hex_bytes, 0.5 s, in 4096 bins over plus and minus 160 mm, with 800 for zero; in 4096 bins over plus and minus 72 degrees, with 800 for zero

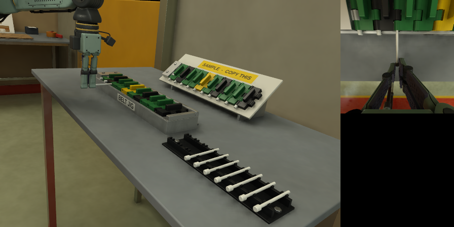R -234 216 814, 0 100 0, 59 0 -81, 7. Base. Camera 269, 4 34 94, 99 -11 0

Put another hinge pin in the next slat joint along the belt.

A4D803803800800800FFF7FB800800
